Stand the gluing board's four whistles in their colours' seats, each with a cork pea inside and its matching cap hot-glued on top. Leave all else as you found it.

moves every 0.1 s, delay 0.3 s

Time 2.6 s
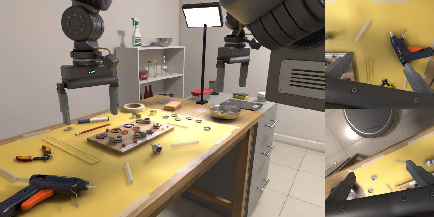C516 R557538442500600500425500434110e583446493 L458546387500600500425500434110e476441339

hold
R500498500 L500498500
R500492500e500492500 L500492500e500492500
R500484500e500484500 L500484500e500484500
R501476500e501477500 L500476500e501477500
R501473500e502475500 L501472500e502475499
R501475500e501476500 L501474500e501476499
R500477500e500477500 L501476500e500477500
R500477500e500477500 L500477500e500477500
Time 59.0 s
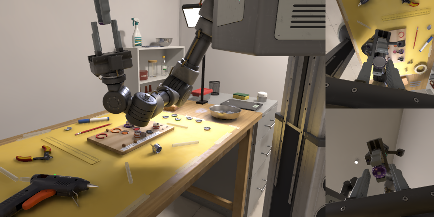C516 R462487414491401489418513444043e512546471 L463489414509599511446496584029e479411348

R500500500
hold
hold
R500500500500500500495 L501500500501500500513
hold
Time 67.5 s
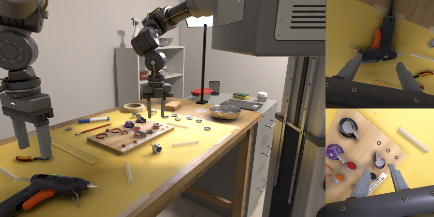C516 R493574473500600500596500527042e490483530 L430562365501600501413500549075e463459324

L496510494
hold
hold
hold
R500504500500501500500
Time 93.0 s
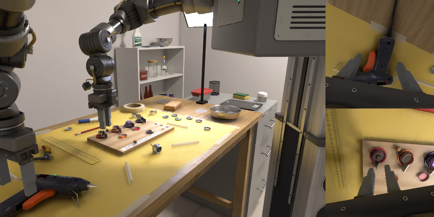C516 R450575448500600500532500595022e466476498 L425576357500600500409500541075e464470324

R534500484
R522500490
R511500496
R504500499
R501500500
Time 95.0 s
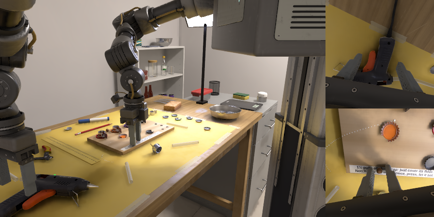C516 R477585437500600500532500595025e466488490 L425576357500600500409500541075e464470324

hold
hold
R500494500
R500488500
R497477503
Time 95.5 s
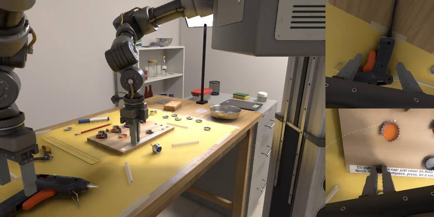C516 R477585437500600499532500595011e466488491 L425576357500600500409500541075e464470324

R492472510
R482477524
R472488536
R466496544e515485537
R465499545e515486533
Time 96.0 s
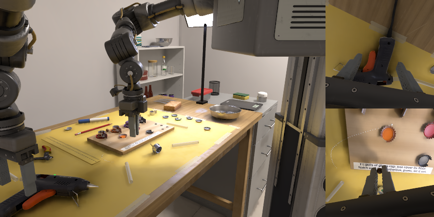C516 R475577439500600499532501595011e465482493 L425576357500600500409500541075e464470324

R468500541
R473500534
R481500524
R488500515
R495500507
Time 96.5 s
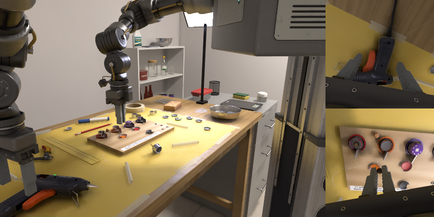C516 R459574458500600499532500595011e471475510 L425576357500600500409500541075e464470324

hold
R500500500
hold
hold
R500506500
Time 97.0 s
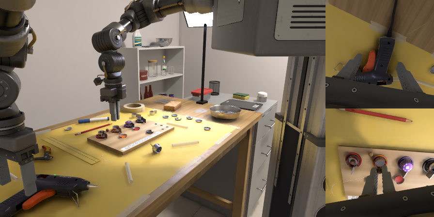C516 R454574465500600499532501595011e474473514 L425576357500600500409500541075e464470324

R500512500
R501515500
R500514500
R500509500
R500504500500501500511
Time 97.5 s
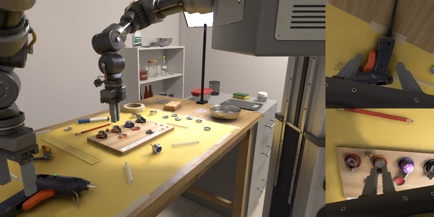C516 R453576465500600500532500595011e474475513 L425576357500600500409500541075e464470324

hold
hold
hold
hold
hold
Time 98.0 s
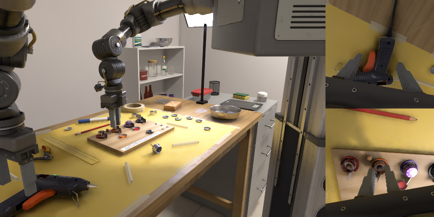C516 R453580465500600500532500595022e474478512 L425576357500600500409500541075e464470324

R500494500500499500500
R497488499500498500503
R489484497500493501500
R481485496501488501504
R480490496501488500500
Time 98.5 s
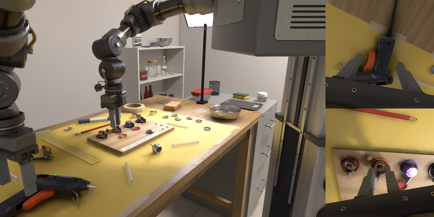C516 R453580465500600499532500595022e474477513 L425576357500600500409500541075e464470324

R484495496500491500500
R492499498500495500500
hold
hold
hold
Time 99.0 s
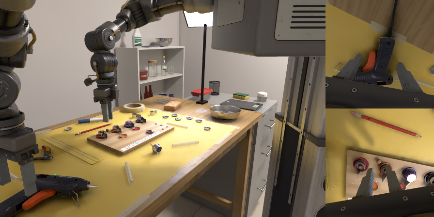C516 R446574463500600500517500598026e471473509 L425576357500600500409500541075e464470324

hold
R500504500500497500500
R500510501500495500500
R500518501500494500500
R500524501500494500500
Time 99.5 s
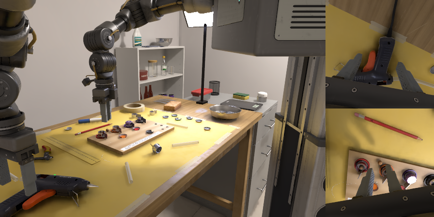C516 R445574463500600500516500599026e471473509 L425576357500600500409500541075e464470324

R501522500e498511493
R501516500500498500500
R500507500
hold
R500500499
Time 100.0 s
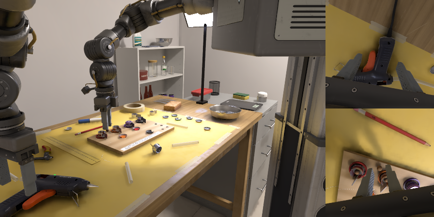C516 R446583463500600500507500600026e470478507 L425576357500600500409500541075e464470324

R500500499500500500483
hold
hold
hold
hold
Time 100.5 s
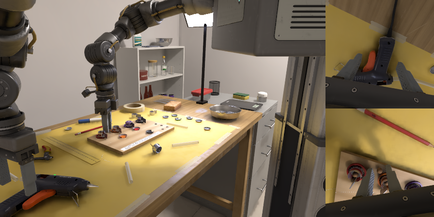C516 R445585463500600500506500600026e470479506 L425576357500600500409500541075e464470324

hold
R500494500
R501486501
R506476506
R513471513
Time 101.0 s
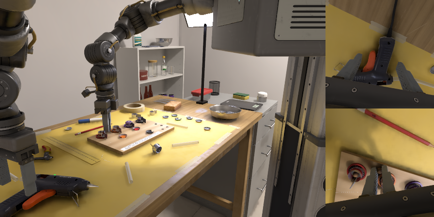C516 R445585463500600500506500600011e470479506 L425576357500600500409500541075e464470324

R526478527
R537490537
R543498544
R543500544
R540501541
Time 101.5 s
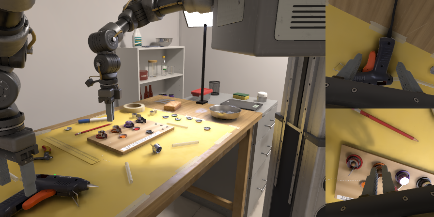C516 R450574468500600500506500600011e474472514 L425576357500600500409500541075e464470324

R534500534e535496531
R525500524e525494521
R516500516e518497514
R507500507e508499506
R502500503
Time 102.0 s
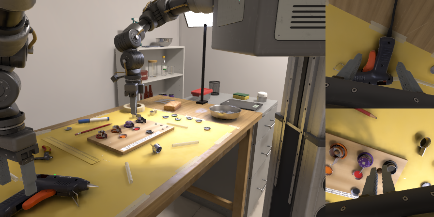C516 R470574489500600500506500600011e492471535 L425576357500600500409500541075e464470324

hold
hold
hold
R501506500
R501512500
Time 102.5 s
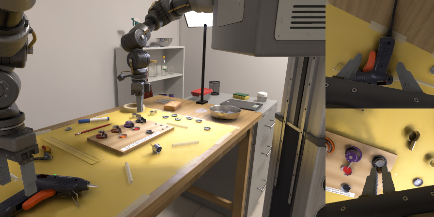C516 R474574494500600500506500600011e497470539 L425576357500600500409500541075e464470324

R501516500
R500515500
R500510500
R500503500500500500511
hold
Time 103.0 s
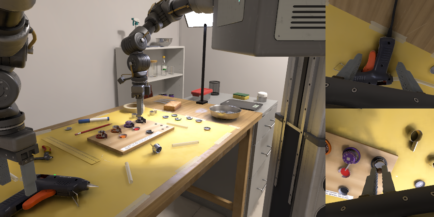C516 R474578494500600500506500600011e496472538 L425576357500600500409500541075e464470324

hold
hold
hold
hold
R501495500
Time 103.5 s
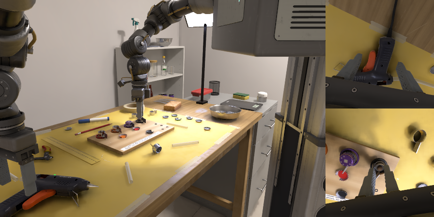C516 R474580494500600500506500600022e496473537 L425576357500600500409500541075e464470324

R501490498500502500503
R504485489500507500500
R508485479500513500507
R513489466500521500500
R516495457500528500506
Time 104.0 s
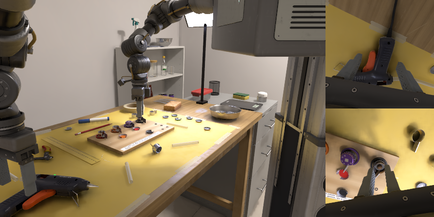C516 R474578494500600500507500600024e496472538 L425576357500600500409500541075e464470324

R518499452500531500500e467509470
R518500452500531500504e465511464
R516500458500527499500e468509464
R514500466500522499500
R509499477500515500500
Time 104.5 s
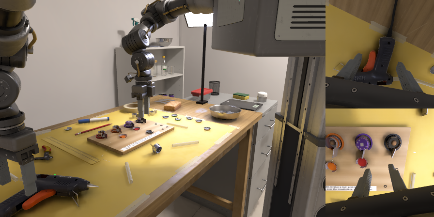C516 R481574477500600500543500590037e487474530 L425576357500600500409500541075e464470324

R506500486500510500500
R503500494
R501500498
hold
hold
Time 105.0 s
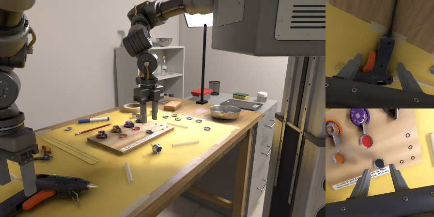C516 R487574462500600500570500571041e476478516 L425576357500600500409500541075e464470324

R500505500
R499511500
R500519500
R499524500
R500523500
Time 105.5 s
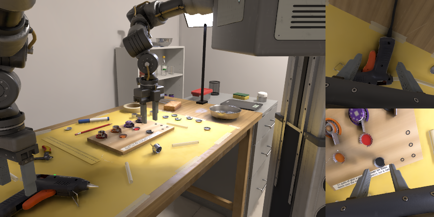C516 R487575462500600500571500570041e476478515 L425576357500600500409500541075e464470324

R500516500
R500508500
hold
hold
R500499500499500500485
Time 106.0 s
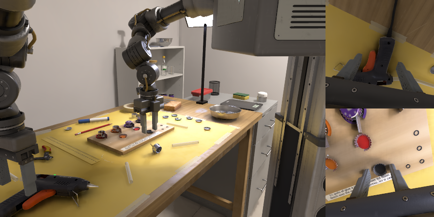C516 R487584462500600500571499570041e477486515 L425576357500600500409500541075e464470324

hold
hold
hold
hold
R501500500500501500497
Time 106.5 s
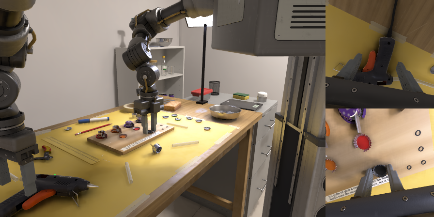C516 R487585462500600500571500570030e478486516 L425576357500600500409500541075e464470324

hold
R500500500
hold
hold
R500494500 L500505501
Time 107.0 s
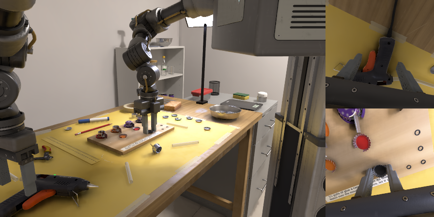C516 R487585462500600499572500570029e478486516 L425576357500600500409500541075e464470324

R500486498500499500500 L501511502
R498476491500498500500 L501520502
R496471481500496500500e480479478 L500525501
R492479464501493500500 L501524500
R489493449501489500500 L500517499501500501479
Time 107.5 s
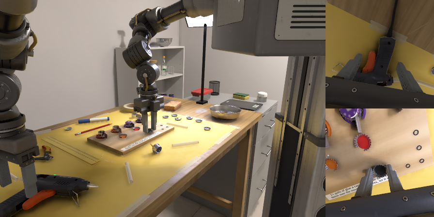C516 R487583462500600499571500570029e478485516 L425578357500600500409500541075e464472325

R487501438500487500500 L500509499
R487503438500487500500
R487503438500488500500
R487503440500488500500e486501438
R487502439500487500500
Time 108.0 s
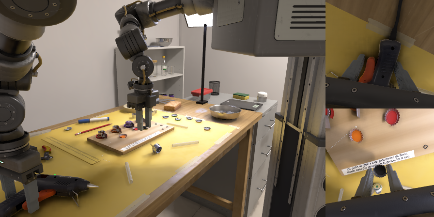C516 R483575443500600500561500579029e466480495 L425587357499600500409499541057e465479327

R487502439500487500500
R487502438499487500500
R487502439499488501500
R487502440499488501500
R487503441500488501500
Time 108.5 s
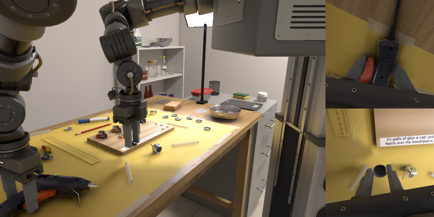C516 R477577412501600501542499591029e460482464 L425587358499600500409499541056e465479328

R488502445500489500500
R490502452500490500500e513497453
R492501466499493501500e510496466 Le500504499
R495501479499495501500
R497500490
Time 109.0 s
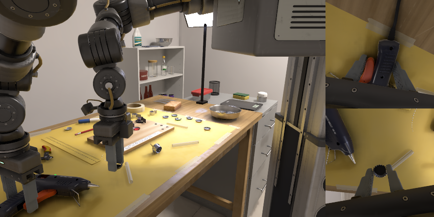C516 R472578382501600500523499597029e464482436 L425587358499600500409499541056e465479328

hold
R500500500
hold
hold
R501504500
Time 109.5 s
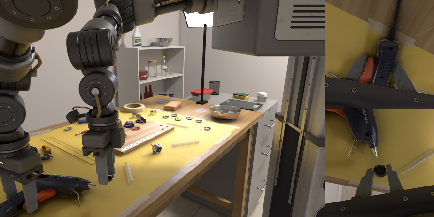C516 R470578371500600500515500599029e468481426 L425587358499600500409499541056e465480327

R501511500
R500520500
R498525499
R492520500
R486511503
